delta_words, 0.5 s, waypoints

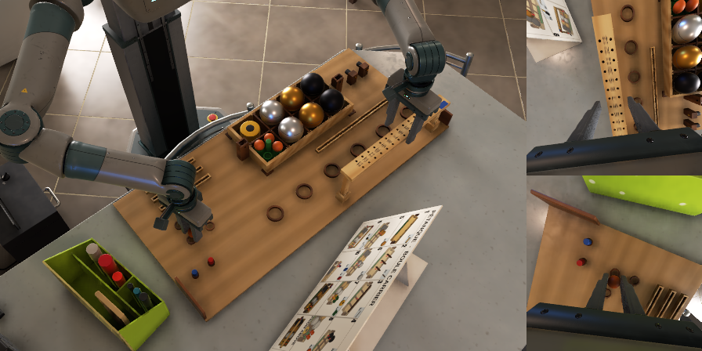R -184 1235 594, 0 100 0, -80 0 60, 28. L 352 1118 830, 0 100 0, -64 0 77, 62. Base. Camera 2181, 0 85 53, 100 0 0

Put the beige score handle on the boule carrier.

R right 120 up 40 away 143 ccw 20 close 28 L right 1 tipaway 0 B500500500
